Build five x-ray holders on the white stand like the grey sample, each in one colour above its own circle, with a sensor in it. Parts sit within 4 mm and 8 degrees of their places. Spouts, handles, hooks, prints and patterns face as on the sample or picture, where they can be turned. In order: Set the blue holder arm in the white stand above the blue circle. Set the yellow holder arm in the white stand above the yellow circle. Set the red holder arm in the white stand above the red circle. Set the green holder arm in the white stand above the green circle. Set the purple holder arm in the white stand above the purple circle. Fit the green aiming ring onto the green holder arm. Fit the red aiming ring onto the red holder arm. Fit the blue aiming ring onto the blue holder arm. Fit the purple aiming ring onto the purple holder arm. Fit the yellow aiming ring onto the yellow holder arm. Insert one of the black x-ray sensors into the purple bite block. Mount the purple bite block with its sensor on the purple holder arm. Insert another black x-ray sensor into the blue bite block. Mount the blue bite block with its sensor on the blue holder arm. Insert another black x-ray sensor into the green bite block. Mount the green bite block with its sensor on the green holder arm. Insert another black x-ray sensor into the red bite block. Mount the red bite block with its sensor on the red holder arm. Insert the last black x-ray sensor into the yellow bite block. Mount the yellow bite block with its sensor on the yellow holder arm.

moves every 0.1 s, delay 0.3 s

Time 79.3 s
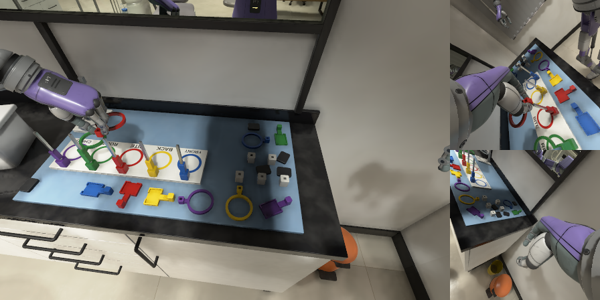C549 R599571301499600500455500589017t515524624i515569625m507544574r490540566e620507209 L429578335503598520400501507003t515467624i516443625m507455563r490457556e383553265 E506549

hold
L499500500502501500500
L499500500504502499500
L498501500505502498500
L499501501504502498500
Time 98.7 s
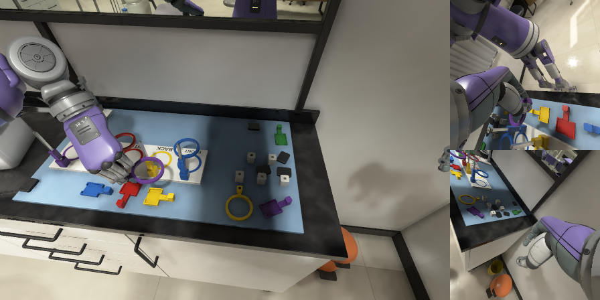C549 R599571301499600501455499589017t515524624i515569625m507544574r490540566e621507209 L441583312516598514438499578003t514467624i516443626m506456564r490458556e380535268 E506549

L440485524500471500500
L441490528500470501500
L443496533500471501500
L445500536500472501500
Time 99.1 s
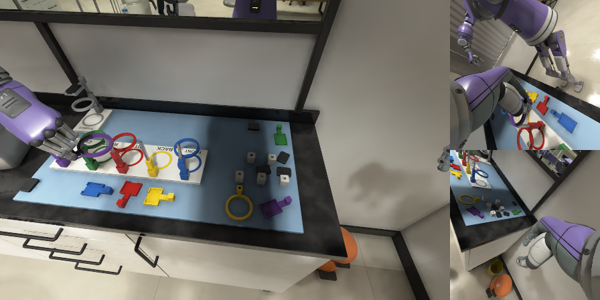C549 R599571301499600500455499589017t515524624i515569625m507544574r490540566e621508209 L418575318511598518414500551003t514467624i516443626m506456563r490458556e376530257 E506549

L452506537500476501500t504484495m500499499r500499500
L461511534500480501500
L475513525500487501500
L487512514501493502500
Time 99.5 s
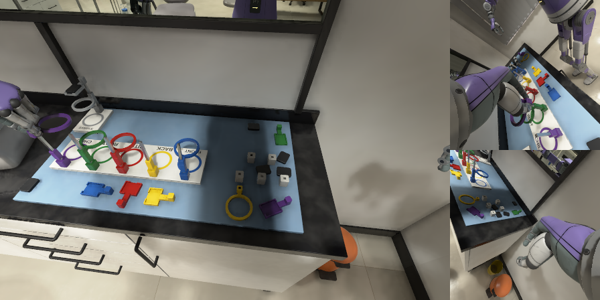C549 R599571301500600500455499589017t515524624i515569625m507544574r490540566e621508209 L392573334502598520400500509003t514467624i516443626m506455563r490458556e376530258 E506549

L496508506501497502500
hold
L501501501
hold
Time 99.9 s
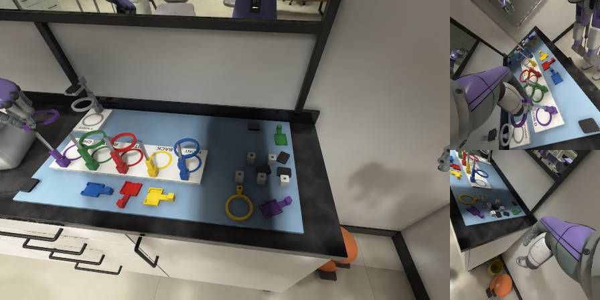C549 R599571301500600500455500589017t515524624i515569625m507544574r490540566e621508209 L385578340498598521400499495003t515467624i516443626m506455563r490457556e378532263 E506549

hold
hold
L500500500502502499500
L500500500504505497500
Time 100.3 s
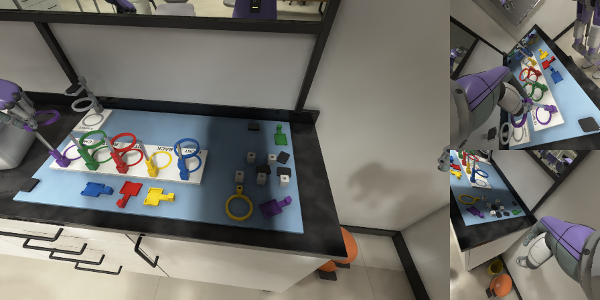C549 R599571301500600500455500589017t515524624i515569625m507544574r490540566e621508209 L385578341497598521400498495003t515467624i516443625m506455563r490457556e378532263 E506549

L499500499507507496500
L499501499508508496500
L498501499507507496500
L499501499505505497500
L499501500503503498500
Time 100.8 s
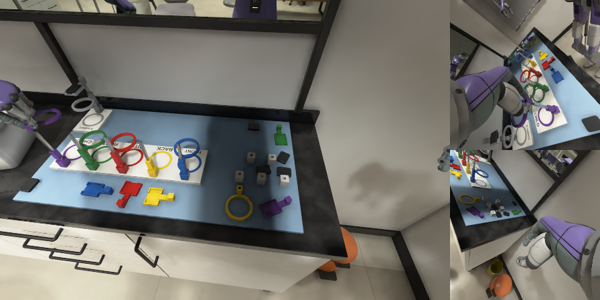C549 R599571301499600500455500589017t515524624i515569625m507544574r490540566e621508209 L385578341503596528400502503003t515467624i516443626m506455563r490457556e377533262 E506549

L500500500
hold
hold
hold
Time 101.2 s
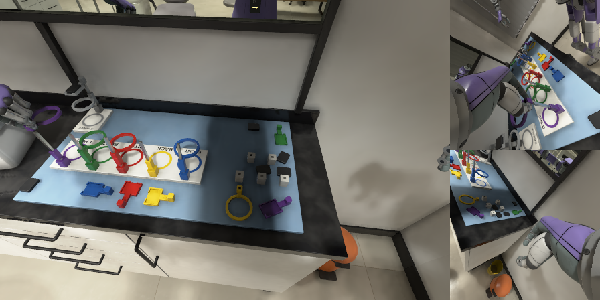C549 R599571301499600500455500589017t515524624i515569625m507544574r490540566e621508209 L385578341508594533401506509003t515467624i516443625m506455563r490457556e377533261 E506549

L500501499
L500502499
L500503499
L500504499
L500505500
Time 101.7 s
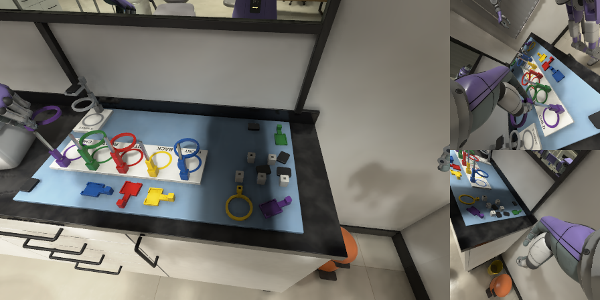C549 R599571301500600500455500589017t515524624i515569625m507544574r490540566e621508209 L385578341509594533401506509003t515467624i516443625m506455563r490457556e377533261 E506549

L500505500
L500505500
L500504500
L500504500
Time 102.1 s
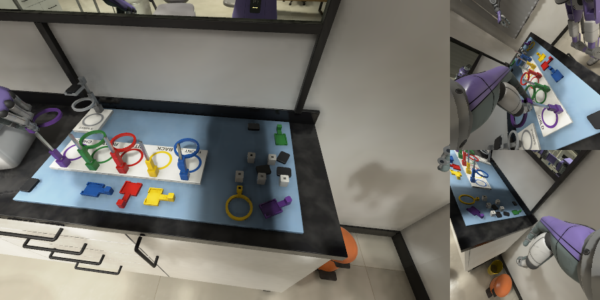C549 R599571301500600500455500589017t515524624i515569625m507544574r490540566e621508209 L385580340509594533401506509003t515467624i516443625m506455563r490457556e377533261 E506549

L500505500
L500505500
hold
hold
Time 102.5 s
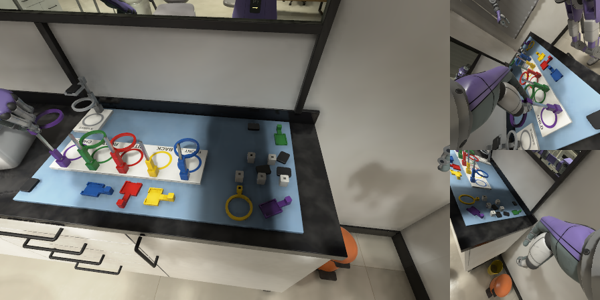C549 R599571301500600500455500589017t515524624i515569625m507544574r490540566e621508209 L385581340509594533401506509003t515467624i516443625m506455563r490457556e377534261 E506549

hold
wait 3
Le500507501
Le501511501
Le501512502
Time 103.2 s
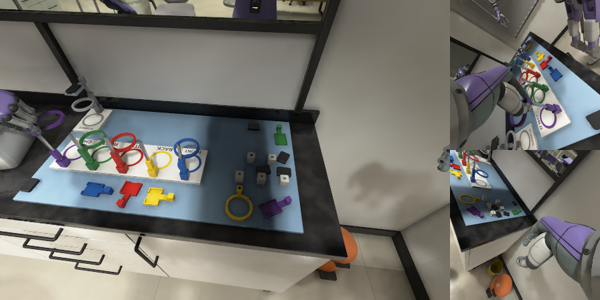C549 R599571301499600500455500589017t515524624i515569625m507544574r490540566e621508209 L385582340509594533401506509003t515467624i516443625m506455563r490457556e377534261 E506549

Le501509501
Le502512502
L500500500e502512502
Le503514503
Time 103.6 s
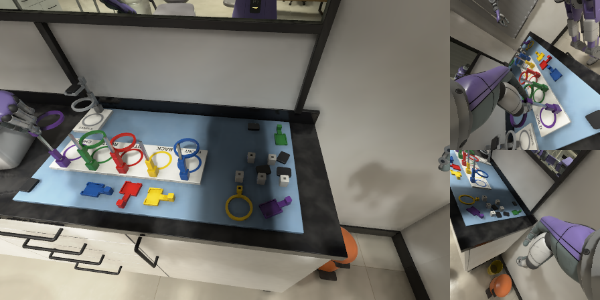C549 R599571301500600500455500589017t515524624i515569625m507544574r490540566e620507209 L385582340509594533401506509003t515467624i516443625m506455563r490457556e378538261 E506549

Le504515503
Le505517504
Le506518505
L500501500e507518505
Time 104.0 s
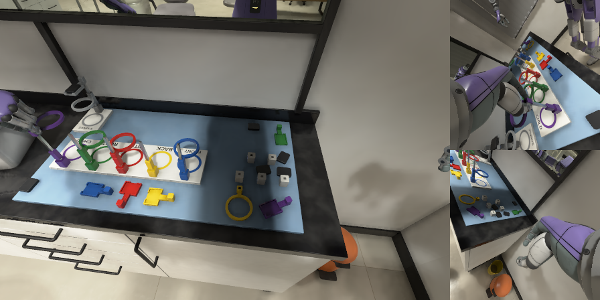C549 R599571301500600500455499589017t515524624i515569625m507544574r490540566e620507209 L385582340509594533401506509003t515467624i516443625m506455563r490457556e379543262 E506549

L500506499505500499500e502514493
L500512498512499499500e496512479
L500516497517499499500e495517470
L500517497520499498500
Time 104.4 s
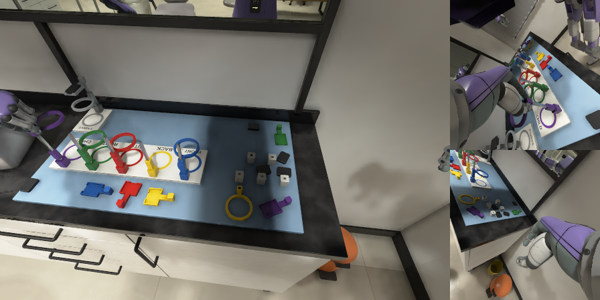C549 R599571301500600500455499589017t515524624i515569625m507544574r490540566e620507209 L385582340509594534401506509003t515467624i516443625m506455563r490457556e381549263 E506549

L500518498521499498500
L500517498522498498500
L500520498522498498500
L499521498520498498500
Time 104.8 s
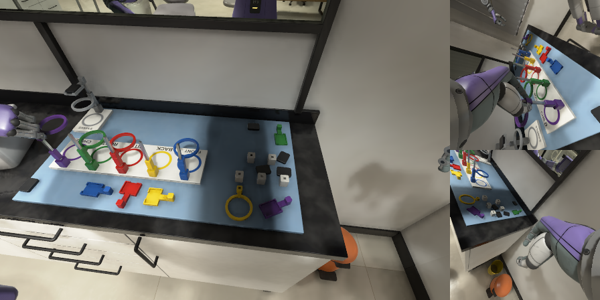C549 R599571301499600500455500589017t515524624i515569625m507544574r490540566e620507209 L385587340510583555401506509003t515467624i516443625m506455563r490457556e380555253 E506549

L500522499514499499500
L501522500
L501517502
L501513502t505483495i502515494
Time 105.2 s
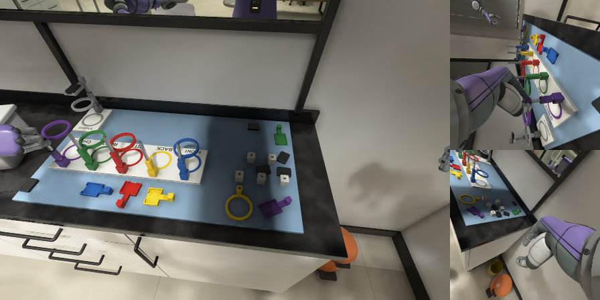C549 R599571301499600500455499589017t515524624i515569625m507544574r490540566e620507209 L385594339510562578401506508003t514467624i516443625m506455563r490457556e386571242 E506549

L501509502
hold
L501505501500500500500
hold
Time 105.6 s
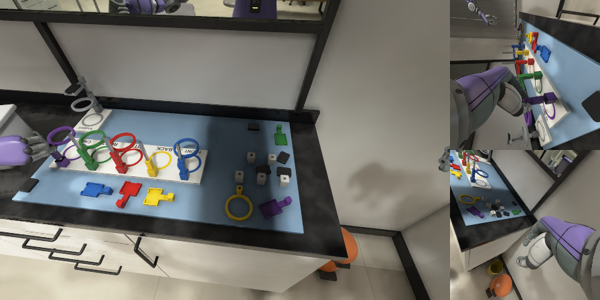C549 R599571301499600500455499589017t515524624i515569625m507544574r490540566e620507209 L385598340510561579401506508003t514467624i516443625m507455563r490457556e387573242 E506549

hold
R495494503500503499500 L501503501t504487496i502513495
R490490507500507499500t500501500i500499500 L501501501t502495499i501505499
R479492513500514498500 L500500502t500501500i500499500
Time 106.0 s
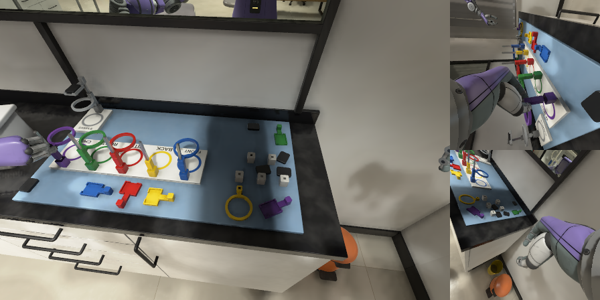C549 R599571301499600500455500589017t515524624i515569625m507544574r490540566e620507209 L384598340510560579400506508003t514467624i516442625m507455563r490457556e387573242 E506549

R470498518500520498500e504500520 Lt500501500i500499500
R467502518500521498500e509517526 Lt500502500i500499500
R471505516501519499500e513545528 L501500501t500502500i499498500
R476507513501518499500 Lt500505500i499494500m500500501r500501501
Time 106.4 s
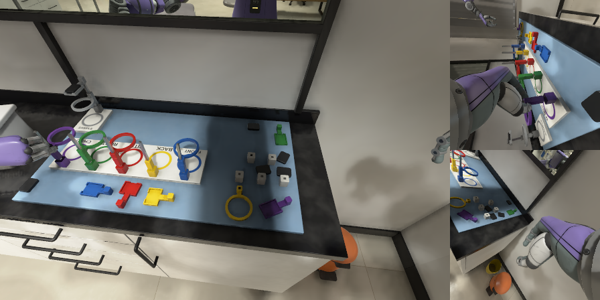C549 R592569305502600500471501596016t515525624i515569625m507544574r490540566e621505213 L385598340510561579400506508006t514468624i516440626m507455563r490457556e387573242 E506549

R477507512501518498500e505594541 Lt501506500i499492499m500501505r500502505
R472509513500522498500e490595558 L500497497t501503500m500503506r500501505
R462512517500526497500e474582577 L499493492t501501500i500497500m500501504r500501505
R459513517500526496500e465558580 L500489488499499500500t500502500i500498500m500502504r500501505
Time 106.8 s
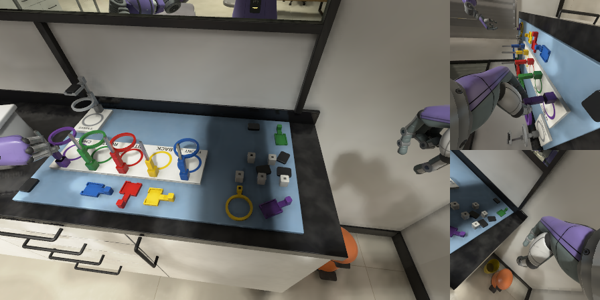C549 R582571310504600500494501600016t515525624i515569625m507544574r490540566e625522222 L385598340510561579401506508011t514472624i515437626m507455563r490457556e387573242 E506549

R464511514499522496500e466531566 L503486487497497500500m500501504r500501505
R471510510499519497500e471513551 L505482486495495500500t500502500i500499500
R473510508499517498500e480490544 L506481486494494500500m500500502
R472512508499517498500e487466543 L510484491492492500500t501500500m500499502
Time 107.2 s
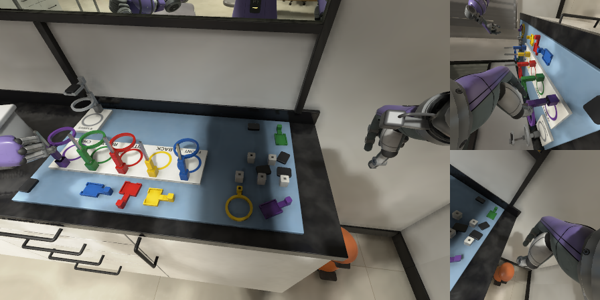C549 R567575317507600498531500595016t515525624i515569625m507544574r490540566e613557255 L385594335508562578400506506016t514475624i515431625m507458570r490460564e387572237 E506549

R474510508499518498500e486451542 L514485498490490500500
R474511507499519499500e480451541 L516486502488488500500
R471513507498520499500e469457542 L518486502486486499500m499499501
R464516508498525498500e453463546 L522484501483482497500
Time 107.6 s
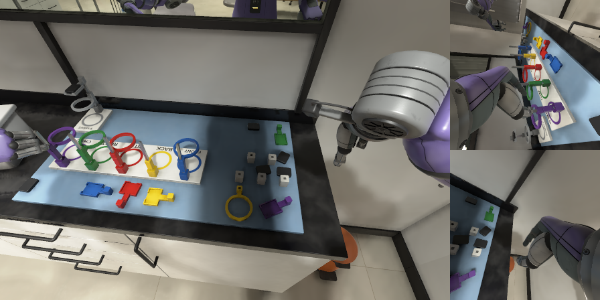C549 R555580321509599495554500584016t515525624i515569625m507544574r490540566e606546273 L389587332499570571400505494017t515476624i515430625m507457573r490459566e385569232 E506549

R456518509498530498500e438469548 L527482501480479495500m500499501
R453522508497532498500e433482541 L528484500478477493500
R450524507497534498500e430495533 L528484497478476491500
R451524504498533499500e433501522 L526484493480477490500
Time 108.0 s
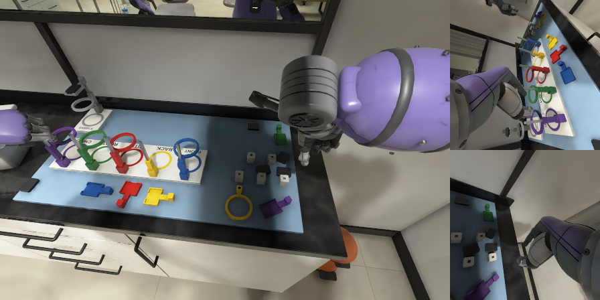C549 R541586324509599489579500561016t515525624i515569625m507544574r490540566e588531292 L397581332487585551405504469017t515476624i515430625m506457574r490459566e380561233 E506549

R452528500497531500500e436504515 L525486488481478488500
R454532497497530500500e441508509 L524486485482478487500
R462532496498525500500e453517504 L519489484485480487500
R475528496499517500500e471519500 L514491486489485490500
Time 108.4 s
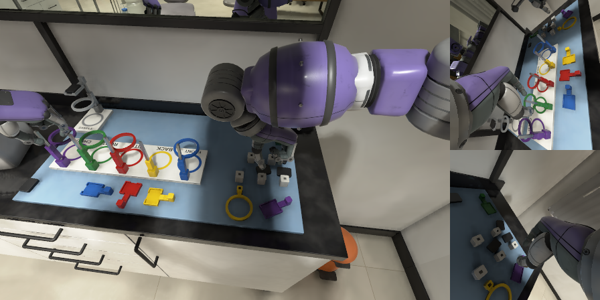C549 R520597325504598481598499518016t515525624i515569625m507544574r490540566e559530303 L408575328487597519421501439017t515476624i515430625m507456574r490459566e376550239 E506549

R489519496500508501500 L508496490493491494500
R497510498 L505497494497496497500
L502499498
hold
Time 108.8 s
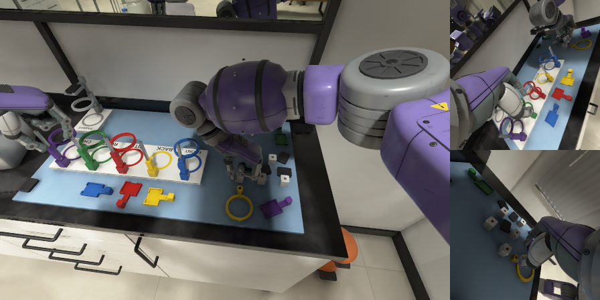C549 R509608323499598479600499492016t515525624i515568625m507544574r490540566e546536303 L415572321499600501436500423017t515476624i515430625m507456574r490459566e375548239 E506549

hold
hold
R499508498500499500500i500499500
R498516495t500502500i500498500e499513498
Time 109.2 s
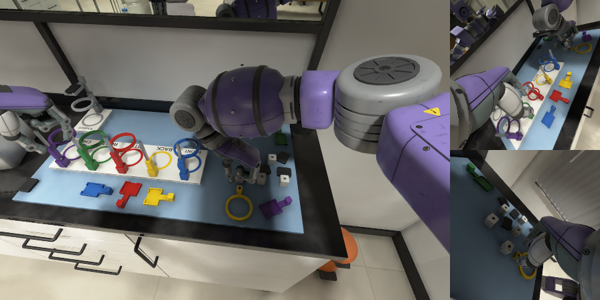C549 R509608323498598479600500492016t515525624i515568625m507544574r490540566e546537303 L415571321500600500437500422017t515476624i515430625m507456574r490459566e376549239 E506549

R498518495t501507498i501493498m500500499r500500499e500518497
R499514497t500504500i500495500m499500500r500500501e501515497
R500508498t500503500r500500501e501508498
R500503499i499499501m500500501
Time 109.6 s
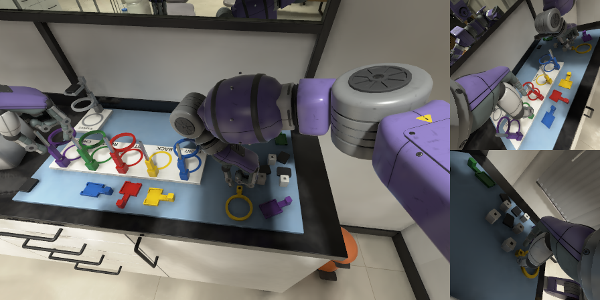C549 R508612322499598479600500493014t515526624i515567625m507544574r490540566e545539303 L415571321500600500437500423017t515476624i515430625m507456574r490459566e375549239 E506549

Rt500502500i500496500
Rt500503500i501495500r500500499
Rt500503500i501495500
Rt500503500
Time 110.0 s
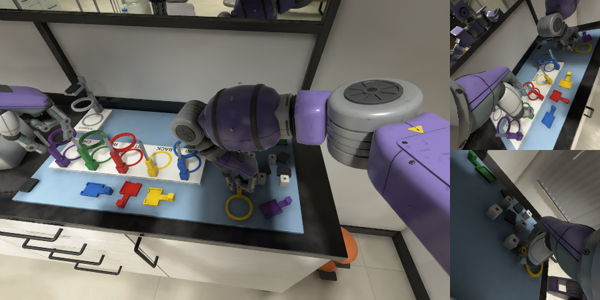C549 R508615321499598479600500493008t515530624i515563626m506543574r490540567e545543302 L415571321500600500437500423017t515476624i515430625m507456574r490459566e375549239 E506549

Rt500504499i500495498m500500499
Rt501510497i502489496m500500497r500500497
R500499500t502516494i503484493
R500493500m500500497r500500497
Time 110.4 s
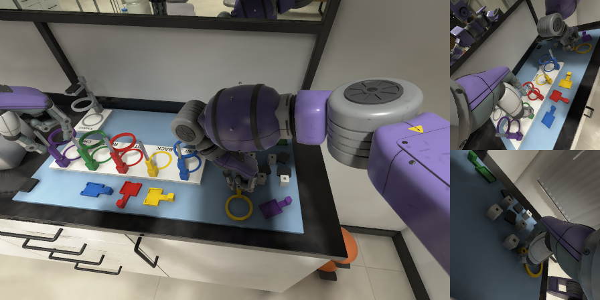C549 R508615321499598479600500493005t515532624i516559626m506543574r490540566e545543302 L415571321500600500437500423017t515476624i515430625m507456574r490459566e375549239 E506549

R499484500500498500500t501516495i502484494m500500497r500500497e501487502
R493472501500489500500m500500497e499482503
R486462503500480500500m500500497r500500497e496483502
R480461504500472500500
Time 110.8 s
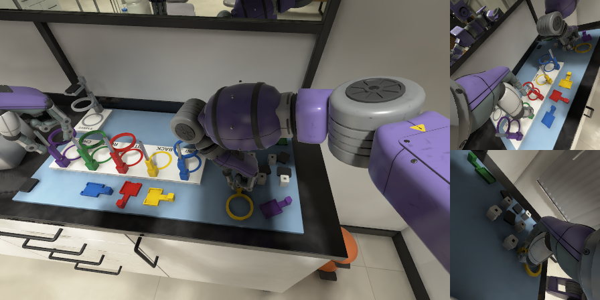C549 R508613321499598479600500493002t516533624i517558625m506544571r490540562e545543302 L415571321500600500437500423017t515476624i515430625m507456574r490459566e375549239 E506549

R477464504500468500500t502516495m500500497r500501497
R476470504500466500500
R477474504500467500500m500500497r500501498
R477476504500466500500e493486500
